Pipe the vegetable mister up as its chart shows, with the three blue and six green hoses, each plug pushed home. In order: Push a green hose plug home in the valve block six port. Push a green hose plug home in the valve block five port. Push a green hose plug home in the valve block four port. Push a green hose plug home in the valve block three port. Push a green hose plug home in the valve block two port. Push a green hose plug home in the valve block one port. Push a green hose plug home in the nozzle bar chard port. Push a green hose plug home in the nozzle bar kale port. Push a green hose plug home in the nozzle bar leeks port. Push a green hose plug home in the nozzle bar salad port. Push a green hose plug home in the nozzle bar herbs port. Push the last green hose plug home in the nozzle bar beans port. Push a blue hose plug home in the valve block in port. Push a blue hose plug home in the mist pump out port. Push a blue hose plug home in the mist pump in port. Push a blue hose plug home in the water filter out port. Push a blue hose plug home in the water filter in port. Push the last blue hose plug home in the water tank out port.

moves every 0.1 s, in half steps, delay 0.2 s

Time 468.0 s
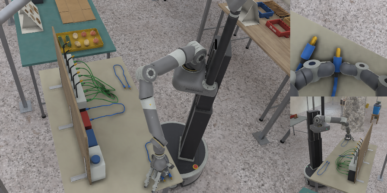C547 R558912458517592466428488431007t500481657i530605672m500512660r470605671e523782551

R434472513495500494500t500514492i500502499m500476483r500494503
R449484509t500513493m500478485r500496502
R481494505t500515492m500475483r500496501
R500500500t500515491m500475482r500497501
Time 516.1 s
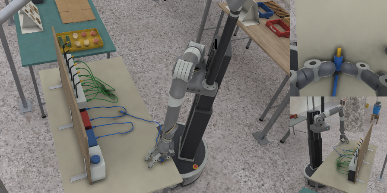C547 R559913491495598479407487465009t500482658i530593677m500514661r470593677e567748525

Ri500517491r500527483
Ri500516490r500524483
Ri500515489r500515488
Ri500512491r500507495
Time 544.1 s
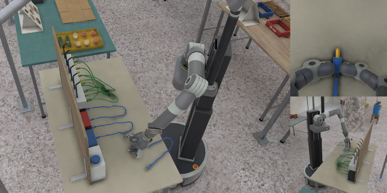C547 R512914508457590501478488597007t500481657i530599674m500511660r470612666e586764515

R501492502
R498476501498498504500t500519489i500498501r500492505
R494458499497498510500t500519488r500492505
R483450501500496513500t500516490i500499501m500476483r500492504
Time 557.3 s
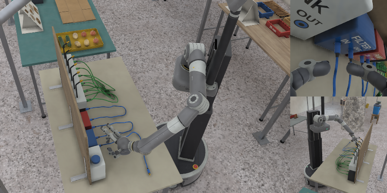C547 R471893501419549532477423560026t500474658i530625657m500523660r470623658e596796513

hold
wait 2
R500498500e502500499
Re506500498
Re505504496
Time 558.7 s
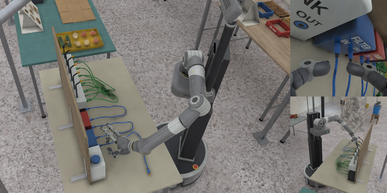C547 R471893500419549531477423560026t500474658i530625657m500523660r470623658e599798512

hold
hold
hold
hold
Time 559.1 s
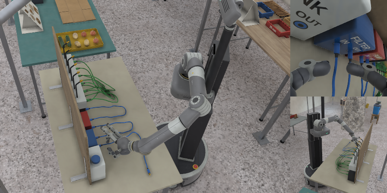C547 R471892501419549532477423560026t500474658i530625657m500523660r470623658e599799512

hold
hold
Re490492500
Re478478501
R498500501e470470503
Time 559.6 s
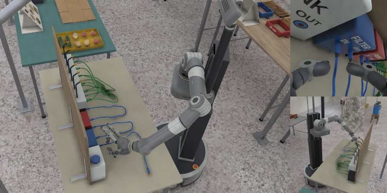C547 R471893501419549532477423560026t500474658i530625657m500523660r470623658e599799512

Re465470504
Re465466507
Re465470507
Re462470509
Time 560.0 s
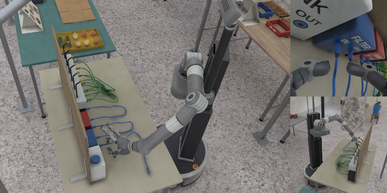C547 R471893501419549532477423560026t500474658i530625657m500523660r470623658e593793513

Re456470511
Re457470513
Re457476513
Re455478514
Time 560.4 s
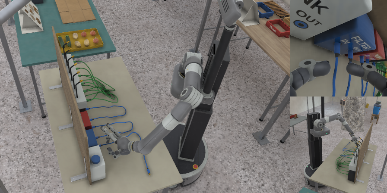C547 R471893501419549532477423559026t500474658i530625657m500523660r470623658e584786515

Re454480515
Re453480518
Re452484519
Re449486522
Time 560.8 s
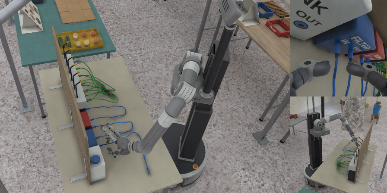C547 R471893501419549532477423560026t500474658i530625657m500523660r470623658e575781518

Re451488522
Re450492523
Re449492526
Re449496526
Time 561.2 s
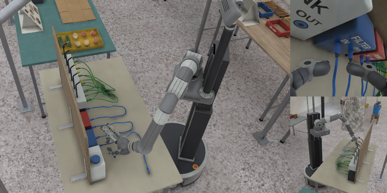C547 R471893501419549532477423559026t500474658i530625657m500523660r470623658e564778522

Re451502525
Re452504526
Re453506528
Re453506531
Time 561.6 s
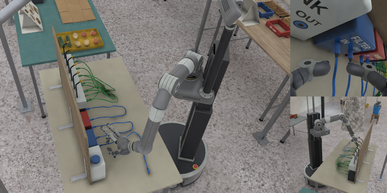C547 R471893501419549532477423560026t500474658i530625657m500523660r470623658e553777528

Re455510530
Re456512531
Re454518532
Re459518532
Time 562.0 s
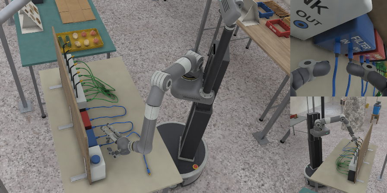C547 R471893501419549532477423560026t500474658i530625657m500523660r470623658e543779534

Re463520528
Re463522531
Re461526535
R498500501498500501500e464528532
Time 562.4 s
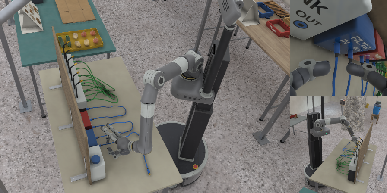C547 R471893501419549532477423560026t500474658i530625657m500523660r470623658e534782541

R504498499497496500500e477512523
R515496496496490498500e488490517
R530494490492482496500e489474521
R540490487488476491500
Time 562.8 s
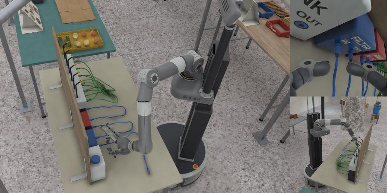C547 R472892500419550529475424560026t500474658i530625657m500523660r470623658e527787548

R547486486489472489500
R550486487487470487500
R551490484487470487500
R549494485489470486500
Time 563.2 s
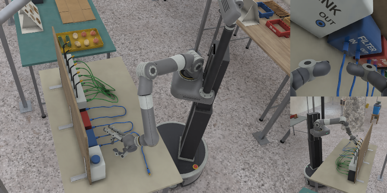C547 R481890497419557510459431560026t500474658i530625657m500523660r470623658e524779554

R549496485491468484500
R549498485492468483500
R549500485492470483500
R548502484494470482500
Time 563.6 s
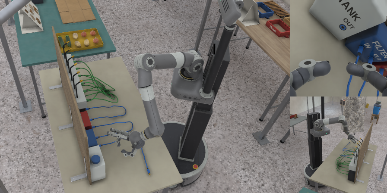C547 R493889493426566486438441552026t500474658i530625657m500523660r470623658e520772564

R548500484494468482500
R548500484495468481500
R547500486498468481500
R548500484498468481500
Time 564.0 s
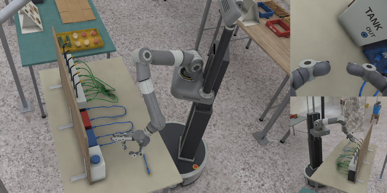C547 R504889489440573467421452538026t500474658i530625657m500523660r470623658e516769574

R548502484498468481500
R549504485501468482500
R548508484501468482500
R547516482503468480500
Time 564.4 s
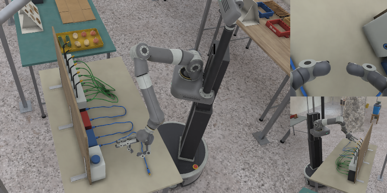C547 R515890485460580455408464518026t500474658i530625657m500523660r470623658e513769583

R545522483504468482500
R546528485505468484500
R546530485507470482500
R542528486508472484500
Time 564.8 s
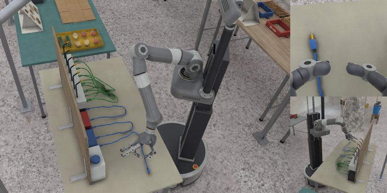C547 R527894481482585450403476494026t500474658i530625657m500523660r470623658e511771586

R533522487506476488500
R522514493504484492500e514488472
R510506497502492496500e511490481
hold
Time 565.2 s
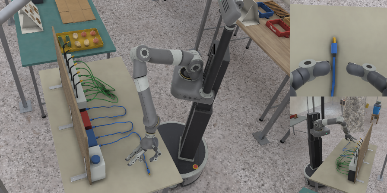C547 R536899478500588453404487474026t500474658i530625657m500523660r470623658e513771580

R500500500
hold
hold
R501508494
R503518488
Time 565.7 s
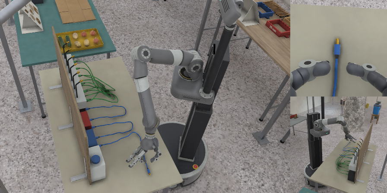C547 R536900478502588453405488472026t500474658i530625657m500523660r470623658e514769578

R505532476
R505542471502498499500
R504542472
R503536480
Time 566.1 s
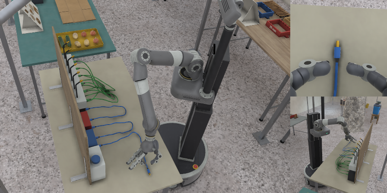C547 R537904475502588453405488472026t500474658i530625657m500523660r470623658e514774575

R500530490
R498524497
R499516498
R500510500
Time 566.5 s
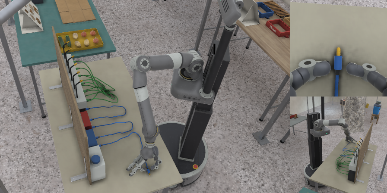C547 R538912471503589454405489471026t500474658i530625657m500523660r470623658e514781570

hold
R497510500t500503501m500495500
Rt500503502
hold
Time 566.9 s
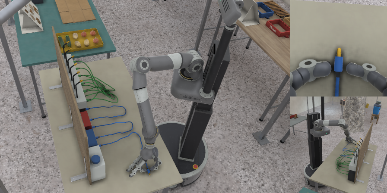C547 R538914470504589454405489471025t500475656i530625657m500523660r470623658e514783569

Rt500502502m500495500
Rt500502502
Rm500495500
R494508499498500501500t500502502m500495500
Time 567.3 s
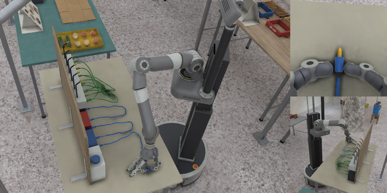C547 R538914470504589454405489471016t500478656i530625657m500518660r470623658e514783569

Rt500503502m500495500
R496508501m500501500
Rt500503499i500498502m500492495r500500499
Rt500510494i500494505m500480487r500497503
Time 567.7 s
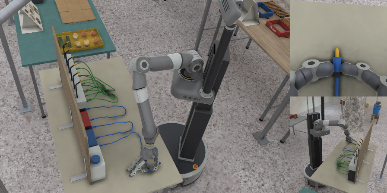C547 R538914470504588453405489471009t500480656i530625657m500513660r470623658e514784570

Rt500516491i500493506m500471480r500494505
Rt500516491i500493506r500493506
Rt500518490i500492506m500471480r500492506
Ri500492506r500491506
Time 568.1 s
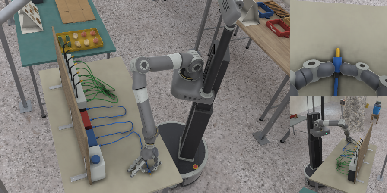C547 R538914470504588453405489471008t500481656i530620661m500512659r470619662e514784570

Ri500492506
Ri500492505r500494504
hold
hold
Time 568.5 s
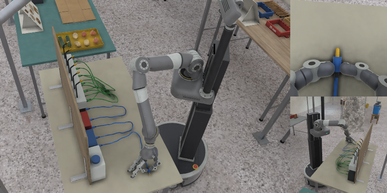C547 R537914470502588453405487472007t500481657i530611668m500512660r470613667e513784570

Ri500496502r500496503
Ri500495503
hold
R504506502i500496502
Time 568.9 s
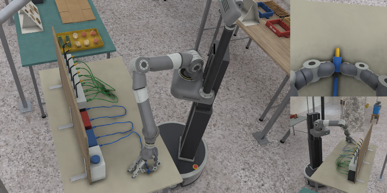C547 R537914470502588453405487472007t500481657i530604672m500512660r470612668e513784570

R504496502
R504480502499500496500
R501464502494500495500i500498501e496476521
R494456505489504496500i500498501m500472480
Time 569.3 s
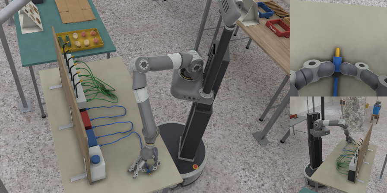C547 R537913470502588453405487471007t500481657i530599675m500512660r470610669e514783570

R483456508489514499500t500515491i500496501m500477484r500499500
R480468507490518500500t500511494i500495502m500481489r500498501
R490484503m500482489
R497496500i500497501m500481488r500504498
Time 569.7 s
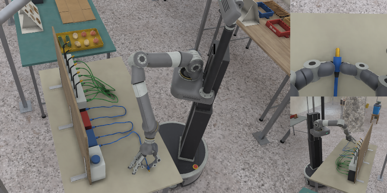C547 R535904471500585447403487479007t500481657i530595676m500512660r470604673e511781578

Rt500508495m500486492
Ri500500499
Ri500502499r500503498
R495498504498506501500
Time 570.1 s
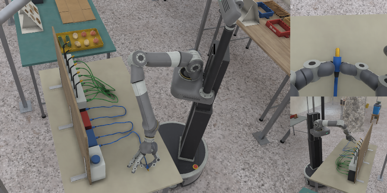C547 R534902471499584446403487481007t500481657i530591678m500512660r470605672e510782581

R480492507498520504500
R467486513495532506500
R464486512493536508500t500509495i500501500m500485491r500499500e490520523
R464490512493536508500t500511494m500482489e496514508
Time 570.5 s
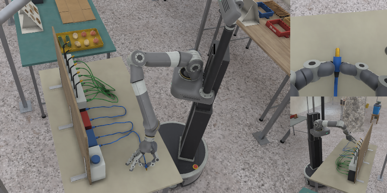C547 R531901472492583445402485491007t500481657i530594676m500512660r470607671e509784583

R466492511494536509500t500513492m500479486r500498501e499516496
R463496511497536510500t500515491m500477484r500495502e500514490
R463500514497536510500t500517489m500474481r500495503e504510479
R463502514497536510500t500519488m500471479r500495502
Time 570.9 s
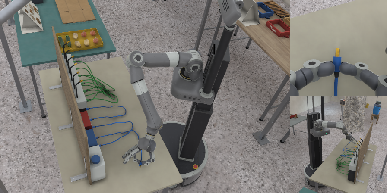C547 R522899475472580447404479519007t500481657i530595676m500512660r470605672e507787586

R464500512497536510500r500495502
R464500512500536510500
R464500512500536510500r500496502
R464500512501536512500
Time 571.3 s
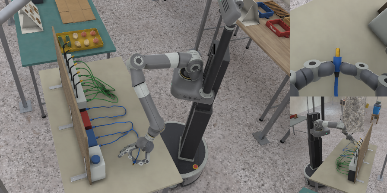C547 R514899478454577455414474545007t500482657i530595676m500512661r470598675e508789582

R464500512501536512500
R464498512503536510500
R464498512503536510500
R464496512503536510500
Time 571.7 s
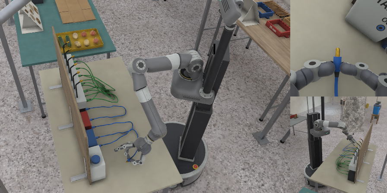C547 R505899481438573470431468566007t500482657i530595676m500512661r470595676e511790573

R464494512504536509500
R463496511506534508500
R462498509510530507500
R461500505516524508500t500517489i500499500m500474481r500499500
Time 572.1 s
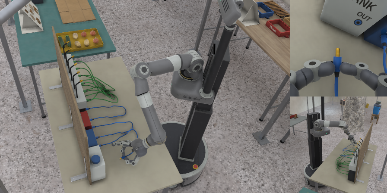C547 R497898484428569490454463580007t500482657i530595676m500512661r470595677e515790565

R459502499526516508500t500518488m500471479
R456506496532510506500
R456506491535506506500i500501500r500501500
R454508492536506505500
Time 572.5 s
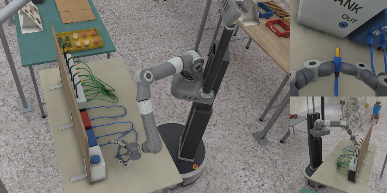C547 R487898485424564512469448580007t500482657i530594677m500512661r470594677e521793555

R457510493534506504500
R461506492529506505500e552536443
R472504493521504504500
R484500495512502503500
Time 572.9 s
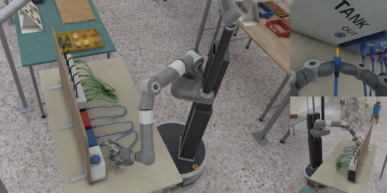C547 R477900484423556532475428565007t500482657i530595676m500512661r470595677e530800542

Ri500499500m500472480r500499500
Rt500515490i500497501m500477484r500497501
Rt500511493i500495502m500482489r500495502
Rt500508494m500487492
